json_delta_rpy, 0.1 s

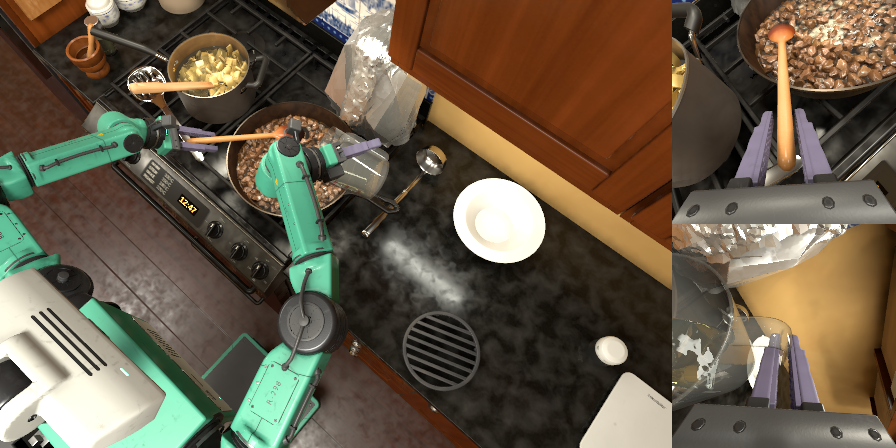R 676 34 287, 89 -28 -35, 21 -43 88, 10. L 507 407 107, 66 -32 -67, -57 -81 -17, 26. Camera 255 -239 1097, 28 24 -93, 66 -75 0

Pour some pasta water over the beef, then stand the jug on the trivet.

{"right": {"position": {"x": 1.1, "y": -2.5, "z": -0.3}, "rotation": {"roll": 1.2, "pitch": 0.5, "yaw": 0.0}, "grip": 0.00}, "left": {"position": {"x": -0.1, "y": -0.4, "z": 0.2}}}
